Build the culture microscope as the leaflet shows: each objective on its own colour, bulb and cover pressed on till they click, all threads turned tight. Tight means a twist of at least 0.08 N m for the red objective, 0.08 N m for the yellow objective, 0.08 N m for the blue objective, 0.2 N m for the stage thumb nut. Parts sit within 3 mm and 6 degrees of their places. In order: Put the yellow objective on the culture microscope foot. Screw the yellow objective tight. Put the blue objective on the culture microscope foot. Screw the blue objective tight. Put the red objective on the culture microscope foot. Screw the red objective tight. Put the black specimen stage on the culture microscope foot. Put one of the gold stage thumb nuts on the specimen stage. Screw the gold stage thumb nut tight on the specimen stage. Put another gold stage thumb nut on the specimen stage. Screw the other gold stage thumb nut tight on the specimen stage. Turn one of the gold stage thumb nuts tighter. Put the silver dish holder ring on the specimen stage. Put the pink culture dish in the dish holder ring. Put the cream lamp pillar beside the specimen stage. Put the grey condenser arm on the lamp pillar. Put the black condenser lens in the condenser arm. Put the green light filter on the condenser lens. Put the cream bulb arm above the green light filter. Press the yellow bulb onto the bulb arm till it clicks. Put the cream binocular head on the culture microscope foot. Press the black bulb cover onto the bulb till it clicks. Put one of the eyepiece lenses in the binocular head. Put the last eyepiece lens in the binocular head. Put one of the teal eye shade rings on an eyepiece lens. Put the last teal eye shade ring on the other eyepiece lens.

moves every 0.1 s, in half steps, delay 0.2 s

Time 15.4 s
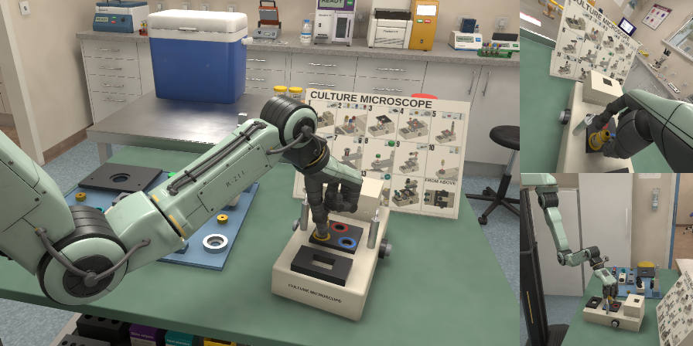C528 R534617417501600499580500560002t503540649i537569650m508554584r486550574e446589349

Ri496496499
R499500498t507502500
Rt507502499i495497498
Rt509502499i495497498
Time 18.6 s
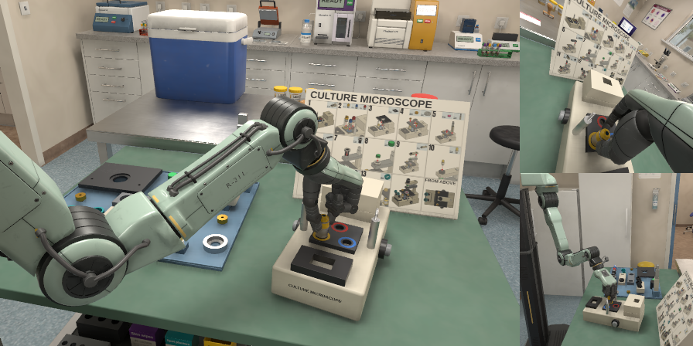C528 R534617417501600499580500560010t519535649i522574650m508554584r486550574e446589349

Rt488502500i511498500
Rt485507500i514493500
Rt489509500i510492500
Rt496509500i503492500
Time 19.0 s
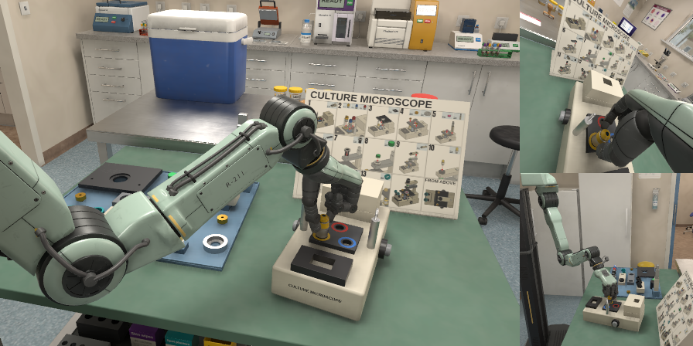C528 R534617417501600499580500560014t513532649i528577650m508554584r486550574e446589349

Rt503509500i497492499
Rt507508499i495492498
Rt508504500
Ri496495498
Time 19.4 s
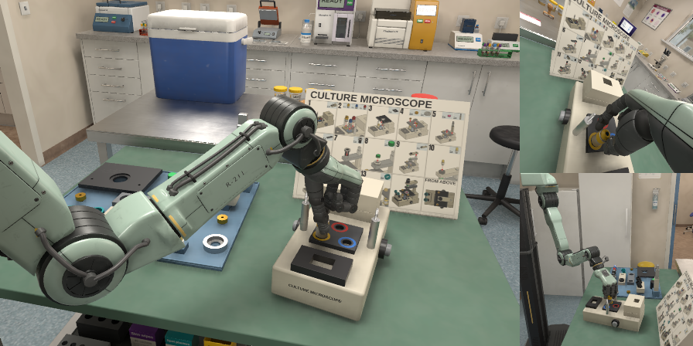C528 R534617417501600499580500560000t504543649i536567650m508554584r486550574e446589349

Rt507501500i496496498
Rt508502499i495497498
Rt509502499i494496498
Rt510503499i494496498
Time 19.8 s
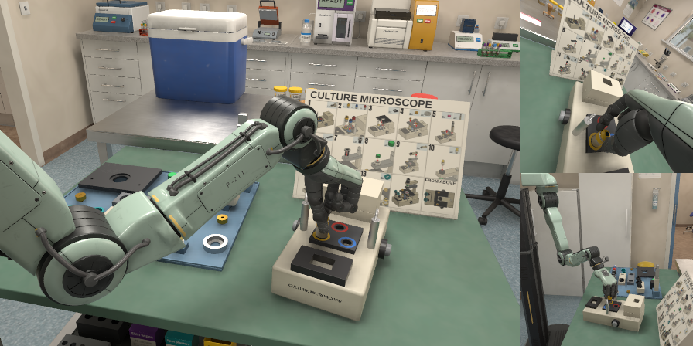C528 R534617417501600499580500560000t507543649i534568651m508554584r486550574e446589349

Rt510504498i493495497
Rt510505498i494494497
Rt509507498i496493498
Rt504499500i498500500
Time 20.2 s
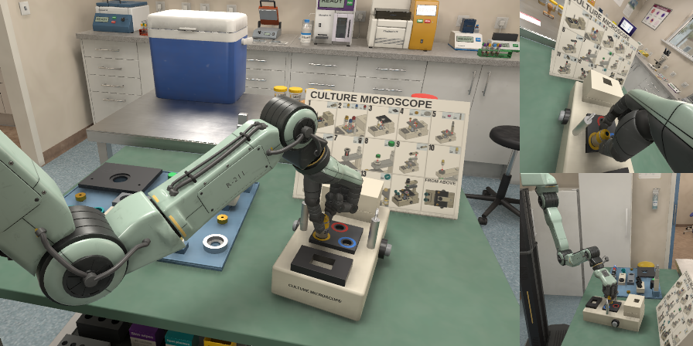C528 R534617417501600499580500560007t513537649i526573651m508554584r486550574e446589349

Rt502496500i499503500
Rt501495500i500504500
Rt497497500i503503500
Rt490501500i509500500
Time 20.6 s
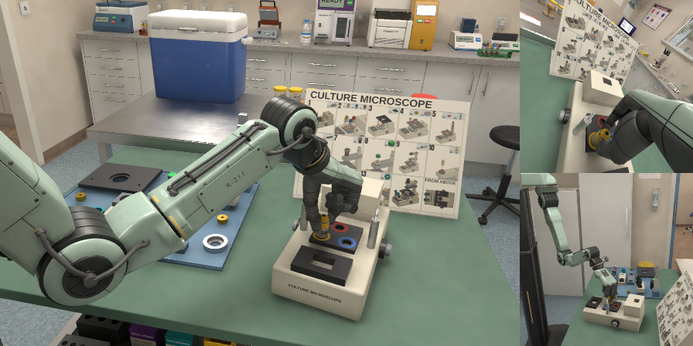C528 R534617417501600499580500560011t519534649i521575651m508554584r486550574e446589349

Rt486506500i514495500
Rt486509500i513492500
Rt493509499i506492499
Rt501508499i499492498
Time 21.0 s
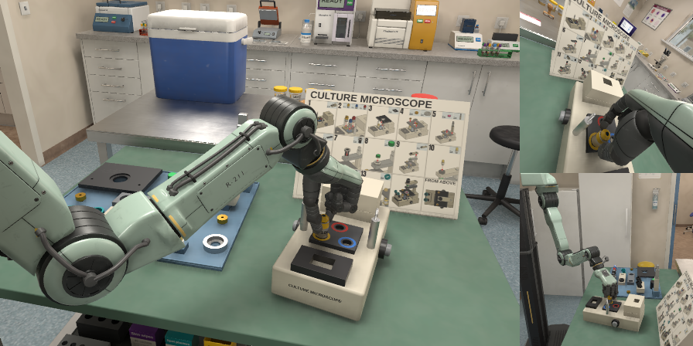C528 R534617417501600499580500560013t509533649i531576651m508554584r486550574e446589349

Rt506508499i495492498
Rt507507500i495492499
Rt506503500i496495499
Rt506502500i496496498
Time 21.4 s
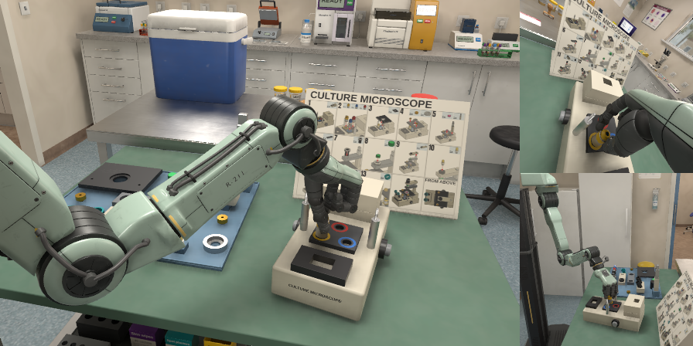C528 R534617417501600499580500560000t505544648i536567650m508554584r486550574e446589349

Rt508502500i496497498
Rt509502499i495497498
Rt510502499i494496498
Rt510503499i493495498
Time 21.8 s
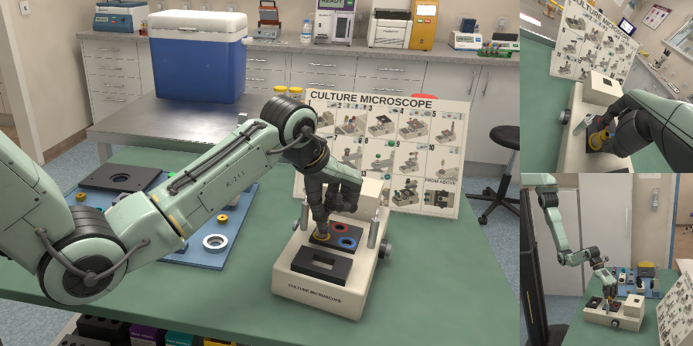C528 R534617417501600500580500560000t507542649i533569650m508554584r486550574e446589349

Rt510505498i494494497
Rt509506498i495494498
hold
Rt503498500i499502500
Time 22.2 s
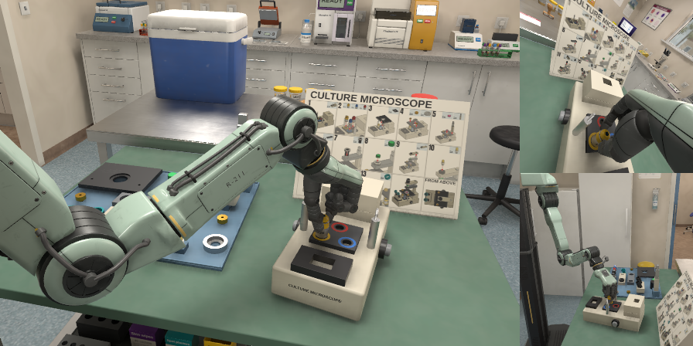C528 R534617417501600499580500560008t515536649i524573651m508554584r486550574e446589349

Rt501495500i500505500
Rt499496500i502504500
Rt493499500i507501500
R500500500t487504500i512496500
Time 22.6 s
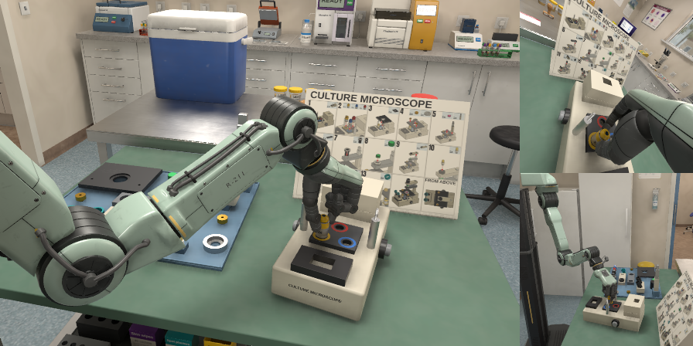C528 R534617417501600499580500560012t519534649i521576650m508554584r486550574e446589349

Rt485508500i513493500
Rt490509500i509492500
Rt498508499i502492499
Rt505508499i497492498
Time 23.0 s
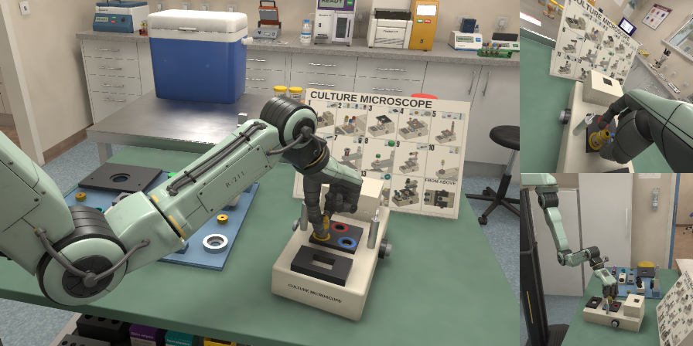C528 R534617417501600499580500560010t506535649i534574651m508554584r486550574e446589349

Rt507508499i495492498
Rt507503500i496495498
Ri496496498
Rt507501500i496496498
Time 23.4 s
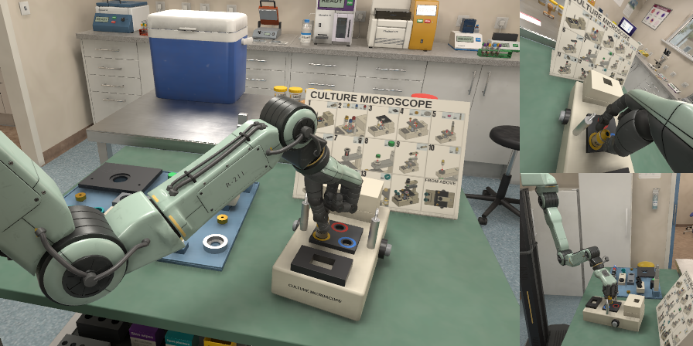C528 R534617417501600499580500560000t505544648i535567650m508554584r486550574e446589349

Rt508502499i495496498
Rt509502499i494496498
Rt510503499i493496498
Rt510504499i493495498
